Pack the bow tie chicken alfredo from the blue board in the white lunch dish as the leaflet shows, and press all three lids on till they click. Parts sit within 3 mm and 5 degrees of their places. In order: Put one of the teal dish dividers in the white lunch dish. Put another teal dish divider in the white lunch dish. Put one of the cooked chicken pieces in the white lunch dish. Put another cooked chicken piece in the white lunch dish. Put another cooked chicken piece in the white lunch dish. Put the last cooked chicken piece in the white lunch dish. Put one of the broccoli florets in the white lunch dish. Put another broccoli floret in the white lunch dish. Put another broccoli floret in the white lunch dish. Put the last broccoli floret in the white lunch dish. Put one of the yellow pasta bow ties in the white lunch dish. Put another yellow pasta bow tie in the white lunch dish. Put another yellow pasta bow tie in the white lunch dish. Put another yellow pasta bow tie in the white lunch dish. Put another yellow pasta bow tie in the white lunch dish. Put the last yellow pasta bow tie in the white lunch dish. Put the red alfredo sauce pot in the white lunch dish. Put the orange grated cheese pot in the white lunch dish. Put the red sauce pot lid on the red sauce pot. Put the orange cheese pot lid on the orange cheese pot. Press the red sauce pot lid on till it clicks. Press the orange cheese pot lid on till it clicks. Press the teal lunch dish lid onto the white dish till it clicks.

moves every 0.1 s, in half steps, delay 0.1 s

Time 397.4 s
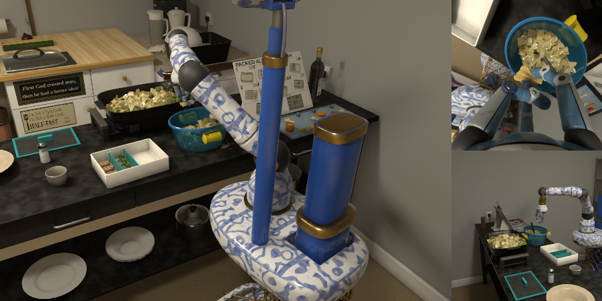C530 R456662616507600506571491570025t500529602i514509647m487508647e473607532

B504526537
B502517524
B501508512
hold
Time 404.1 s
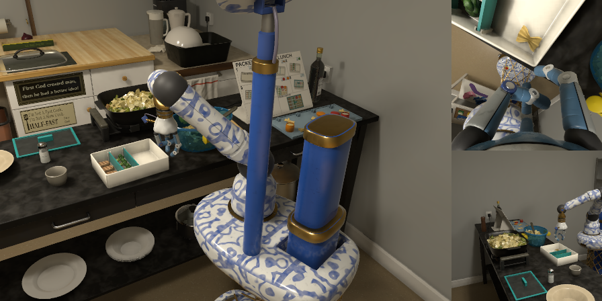C530 R450695581500600500583500556033t500529603i520512647m480511647e466603507

R500490496476462497500
R500488496468450494500
R498488496468444491500e490516557
R497488493468442487500e482526550
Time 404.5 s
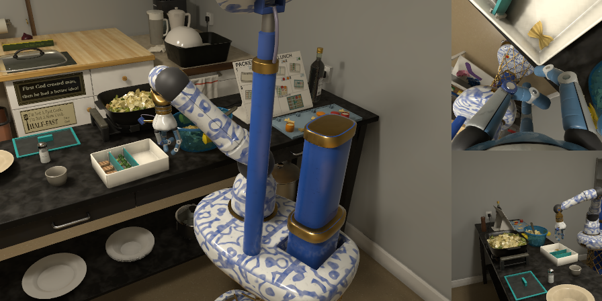C530 R450692580508598482560509579033t500529603i520512647m480511647e466604517

R499488494469446485500e481530545
R498490496475458487500
R499492497483470489500
R499494497493484493500
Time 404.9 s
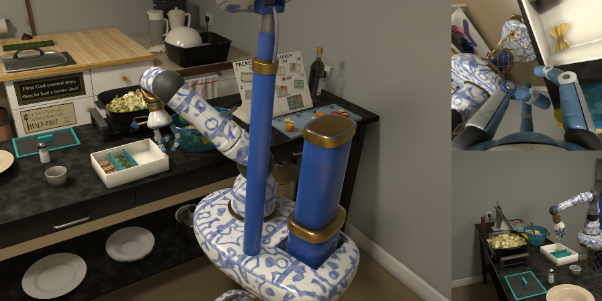C530 R451690578526592471534520592033t500529603i520512647m480511647e463609524

R501498498
hold
hold
hold
Ri512506500m489507500
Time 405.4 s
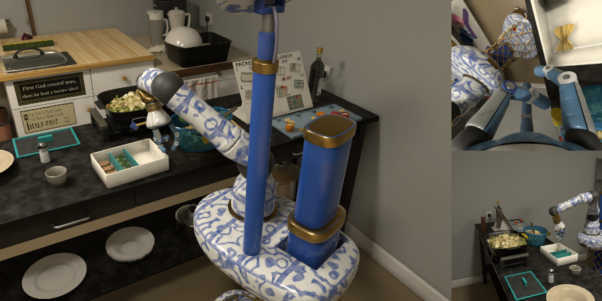C530 R451690578528592471532520593034t500529603i520512647m480511647e463610524

Ri519511504m481511504
Ri519511503m481511504
Ri519511502m481511502
Ri519511499m481511499
